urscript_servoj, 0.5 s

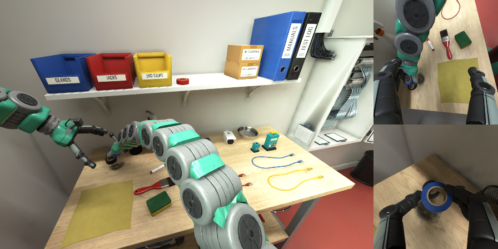R joints -43 16 7 17 21 6 41, 735 332 96, 49 58 -65, 82 -55 13, 48, tips 0 -34 145, 12 24 145, -12 37 147. L joints 11 2 18 21 2 28 -21, 524 285 283, 27 -55 -79, -95 -4 -30, 126, tips 0 75 145, 12 -74 147, -12 -74 147. Camera 40 -9 637, 87 -9 -49, -10 -99 0
servoj([-0.7505, 0.2756, 0.1286, 0.2934, 0.3736, 0.1099, 0.7134]) # right
rq_move(158) # right
set_thumb([0.000, -0.034, 0.145]) # right
set_index([0.012, 0.024, 0.145]) # right
set_middle([-0.012, 0.037, 0.147]) # right
servoj([0.1933, 0.0340, 0.3116, 0.3626, 0.0331, 0.4831, -0.3599]) # left
rq_move(0) # left
set_thumb([0.000, 0.075, 0.145]) # left
set_index([0.012, -0.074, 0.147]) # left
set_middle([-0.012, -0.074, 0.147]) # left

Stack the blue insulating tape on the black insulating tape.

servoj([-0.7714, 0.3306, 0.1029, 0.2461, 0.4017, 0.1127, 0.7629]) # right
rq_move(188) # right
set_thumb([0.000, -0.026, 0.144]) # right
set_middle([-0.012, 0.024, 0.145]) # right
servoj([0.1929, 0.0342, 0.3124, 0.3622, 0.0332, 0.4836, -0.3605]) # left
